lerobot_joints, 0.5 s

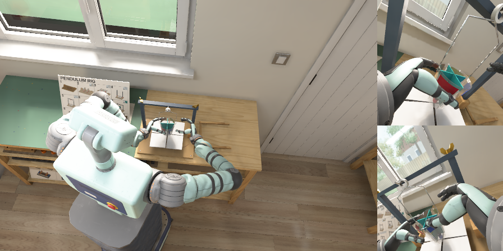R joints 46 51 -82 89 58 26 69, 479 -78 235, -1 97 -25, 99 3 10, 60, tips 13 3 105, 20 76 105, 5 75 105. L joints 70 23 -128 89 -1 -89 -111, 474 24 160, 51 -81 -29, -85 -53 0, 81, tips 13 11 103, 20 -89 104, 5 -90 105. Torso joints 411. Base. Camera -264 -364 1486, 51 16 -84, 41 -91 7
{"right_j1.pos": 46.5, "right_j2.pos": 51.3, "right_j3.pos": -81.6, "right_j4.pos": 89.0, "right_j5.pos": 58.1, "right_j6.pos": 26.4, "right_j7.pos": 69.2, "right_grip.pos": 75, "right_thumb_x.pos": 12.7, "right_thumb_y.pos": 2.7, "right_thumb_z.pos": 104.7, "right_index_x.pos": 20.2, "right_index_y.pos": 75.8, "right_index_z.pos": 105.2, "right_middle_x.pos": 5.4, "right_middle_y.pos": 75.3, "right_middle_z.pos": 105.4, "left_j1.pos": 70.1, "left_j2.pos": 22.6, "left_j3.pos": -127.6, "left_j4.pos": 88.9, "left_j5.pos": -1.2, "left_j6.pos": -89.4, "left_j7.pos": -111.1, "left_grip.pos": 100, "left_thumb_x.pos": 13.2, "left_thumb_y.pos": 10.6, "left_thumb_z.pos": 103.2, "left_index_x.pos": 20.3, "left_index_y.pos": -89.1, "left_index_z.pos": 103.9, "left_middle_x.pos": 5.0, "left_middle_y.pos": -89.8, "left_middle_z.pos": 104.8, "t1.pos": 410.6, "forward.pos": 0.0, "left.pos": 0.0, "turn_left.pos": 0.0}

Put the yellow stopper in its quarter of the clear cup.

{"right_j1.pos": 46.5, "right_j2.pos": 51.3, "right_j3.pos": -81.6, "right_j4.pos": 89.0, "right_j5.pos": 58.1, "right_j6.pos": 26.4, "right_j7.pos": 69.2, "right_grip.pos": 74, "right_thumb_x.pos": 12.8, "right_thumb_y.pos": 2.7, "right_thumb_z.pos": 104.7, "right_index_x.pos": 20.1, "right_index_y.pos": 75.8, "right_index_z.pos": 105.2, "right_middle_x.pos": 5.9, "right_middle_y.pos": 75.3, "right_middle_z.pos": 105.2, "left_j1.pos": 70.0, "left_j2.pos": 24.1, "left_j3.pos": -127.8, "left_j4.pos": 90.9, "left_j5.pos": -1.8, "left_j6.pos": -90.5, "left_j7.pos": -110.8, "left_grip.pos": 100, "left_thumb_x.pos": 13.1, "left_thumb_y.pos": 9.8, "left_thumb_z.pos": 103.5, "left_index_x.pos": 20.4, "left_index_y.pos": -89.2, "left_index_z.pos": 103.9, "left_middle_x.pos": 4.9, "left_middle_y.pos": -89.9, "left_middle_z.pos": 104.7, "t1.pos": 410.6, "forward.pos": 0.0, "left.pos": -0.1, "turn_left.pos": 0.0}
